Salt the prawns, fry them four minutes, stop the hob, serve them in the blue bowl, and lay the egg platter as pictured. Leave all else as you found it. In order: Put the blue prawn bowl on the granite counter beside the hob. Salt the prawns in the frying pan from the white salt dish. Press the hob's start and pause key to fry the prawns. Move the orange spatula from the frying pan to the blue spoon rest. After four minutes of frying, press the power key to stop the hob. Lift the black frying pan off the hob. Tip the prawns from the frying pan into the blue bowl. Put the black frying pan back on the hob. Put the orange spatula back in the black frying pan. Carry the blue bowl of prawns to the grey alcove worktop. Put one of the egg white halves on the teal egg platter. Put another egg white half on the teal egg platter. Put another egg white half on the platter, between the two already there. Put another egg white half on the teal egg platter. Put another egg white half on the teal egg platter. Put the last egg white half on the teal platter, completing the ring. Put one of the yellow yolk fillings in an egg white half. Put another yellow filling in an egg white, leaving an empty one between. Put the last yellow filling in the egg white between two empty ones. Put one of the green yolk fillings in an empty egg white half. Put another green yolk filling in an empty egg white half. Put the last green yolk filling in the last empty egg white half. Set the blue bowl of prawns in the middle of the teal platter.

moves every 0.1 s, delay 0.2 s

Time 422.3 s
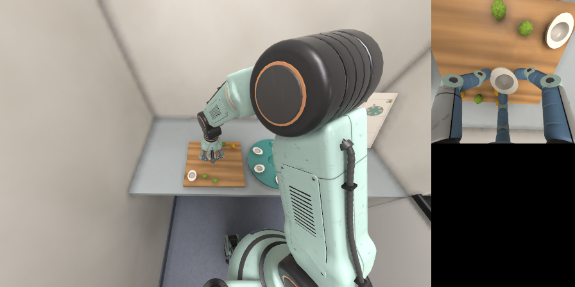C554 R498653339500600500410500543043t500470646i525515646m474514646e527525289 E500554

R555500494500496499500
R555500494500496499500i495496498m506498498
R554500493500496499500
R555500493500496499500
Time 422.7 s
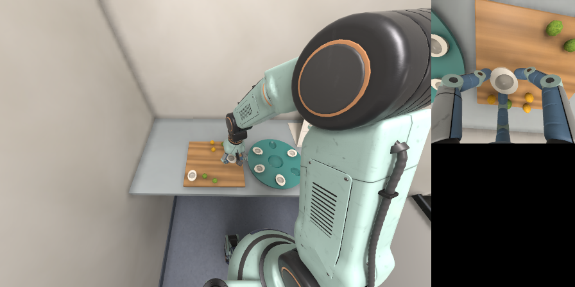C554 R522653336499600500407499537043t500470646i525515646m474514646e539521286 E500554

R554500493500496499500
R555500494500496499500
R554500494500496499500
R555500493500496499500
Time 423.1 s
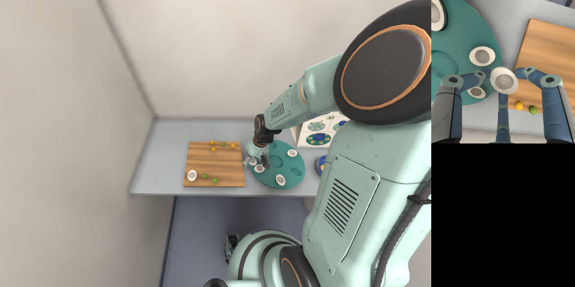C554 R543653333499600500405499532043t500470646i526514646m475515646e549518284 E500554

R554500493500496499500
R555501493500495498500i494498498
R555501494499495498500
R555503494499496499500
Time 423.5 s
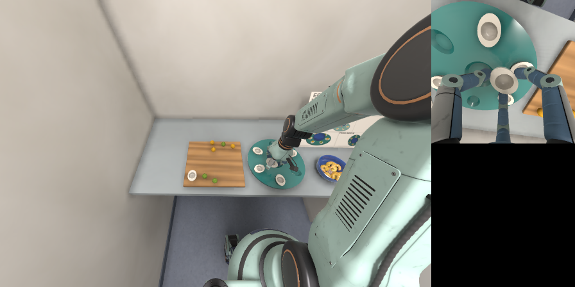C554 R569653330499600501403499525043t500470646i526514646m475515646e559518282 E500554

R553506494500497499500
R543513495500498499500
R530517497
R515512499
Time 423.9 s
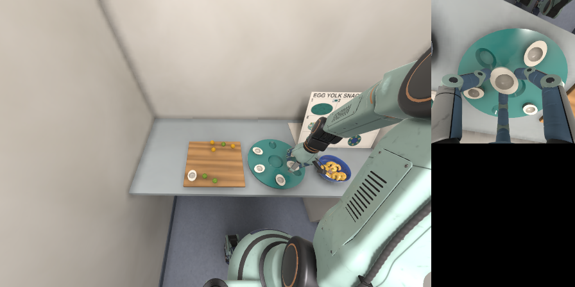C554 R593654327499600500402499519043t500470646i526514646m475515646e570520283 E500554

R505504500
hold
R500500500500500499500
hold
